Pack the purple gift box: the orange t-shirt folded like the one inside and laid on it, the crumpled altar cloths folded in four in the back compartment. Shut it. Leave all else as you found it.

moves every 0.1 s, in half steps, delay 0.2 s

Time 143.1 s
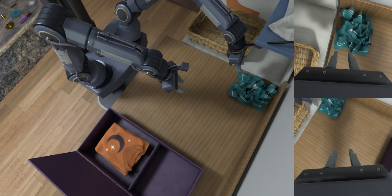C567 R514687338548588498496500400036e418598354 L591717373531594485457500410030e520631431

L523556502507494515500
L518546499504494512500
L510526498
hold
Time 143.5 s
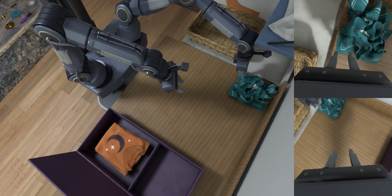C567 R514687338548588498496500400036e418598354 L597729373520598491462500408030e527647425

L498498500
hold
L498498500502500500500
L500502500
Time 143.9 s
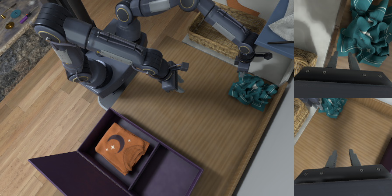C567 R514687338548588498496500400036e418598354 L597731373519598492463499407030e527648424

L500508498
L500510500
L500510500
L500510500
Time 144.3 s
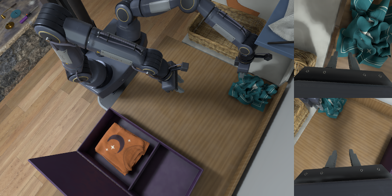C567 R514687338548588498496500400036e418598354 L598732373519598493462500407030e527650423

L498510500
L498510500
L500508500
L500504500
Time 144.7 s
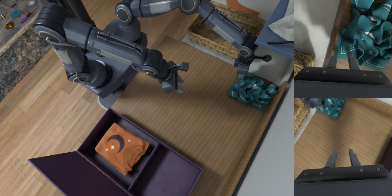C567 R514687338548588498496500400036e418598354 L598735373519598492462500407030e528651423

hold
hold
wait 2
L498502500
L498504500
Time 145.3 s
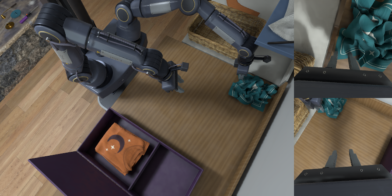C567 R514687338548588498496500400036e418598354 L598735373519598492463500407030e528652422

L500504500
L500504500500500500497
L498506500
L498506500500500500493
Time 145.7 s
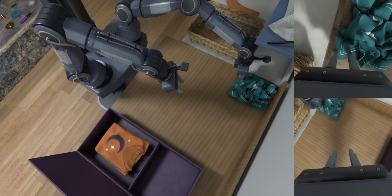C567 R514687338548588498496500400036e418598354 L599736373519598492463500407030e528653422

hold
hold
hold
L496504501500500500495
hold
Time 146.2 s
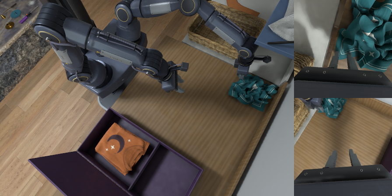C567 R514687338548588498496500400036e418598354 L599736372519598492463500407023e528653422

L498506500500500500495
hold
L496506501500500500495
hold
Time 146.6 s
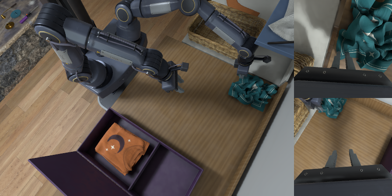C567 R514687338548588498496500400036e418598354 L599736372520598492463500407014e528653422

L496506503500500500497
hold
L496506503500500502495
hold
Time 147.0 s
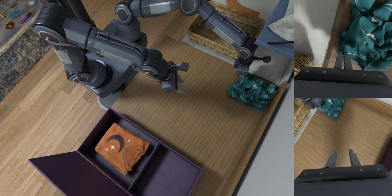C567 R514687338548588498496500400036e418598354 L599736372520598492463500407004e528652422

hold
hold
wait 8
R488498498502498498500 L490486502500504500500
R475496496503496493500 L482466501502508500500
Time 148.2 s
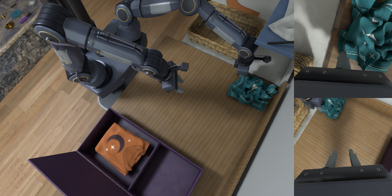C567 R514687338548588498496500400036e418598354 L599736372519598492463500407000e528653422

R462494492505494491500 L473444498502510500500
R458494493507492491500 L467432497500512500500
R454494489507492491500 L465426498500518500500
R452494490506490489500 L461424498500522500500
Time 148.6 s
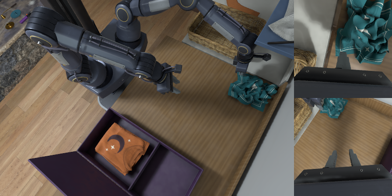C567 R508686337552585503501503400036e410597349 L594726372519598491456500410000e526644425

R449494488506490489500 L459420499500524500500
R450494490506490489500 L457422499500526500500
R454494491506492489500 L457428499500526500500
R458494491507492491500 L459436499500524500500
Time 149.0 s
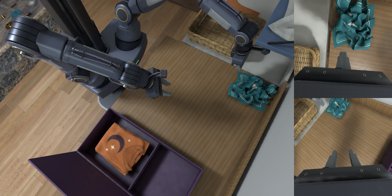C567 R498685335559580511508507401036e398598343 L586710372517598488441500419000e520632431

R462496492505492493500 L463442498500520500500
R469496495503494493500 L471454499500516500500
R481498497 L482474501500510502500
L492490501
